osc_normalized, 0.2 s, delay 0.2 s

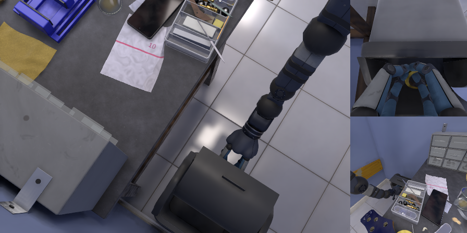R 425 3 430, 81 1 -58, 41 71 58, 12, tips 0 -6 145, 10 1 147, 0 21 147, -11 1 146. Camera 578 -80 1561, -18 -12 -98, -56 83 0

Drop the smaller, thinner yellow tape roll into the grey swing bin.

[0.000, 0.000, 0.000, 0.000, 0.000, 0.000, 1.00, 0.000, 0.000, 0.000, 0.000, 0.000, 0.000, 0.000, 0.000, 0.000, 0.000, 0.000, 0.000]
